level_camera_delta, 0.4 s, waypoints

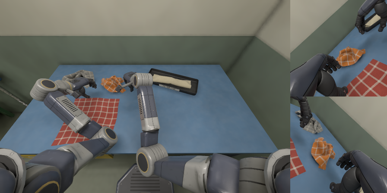R -99 498 470, -12 97 22, -47 -25 85, 50, tips 15 14 124, 21 79 125, 4 80 125, -12 81 122, -28 82 109. L -317 492 419, 8 97 21, -31 22 -93, 54, tips 15 -13 125, 21 -81 125, 4 -82 125, -13 -82 121, -28 -84 109. Base. Head 0 52. Camera 1462, 0 79 61, 100 0 0

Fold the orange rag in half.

R500500500500500500501t500500500i500501500m500500500r500500500l500500500 L465503570503523500496t500497500i500501500m500501500r500501500l500502500 B500500500
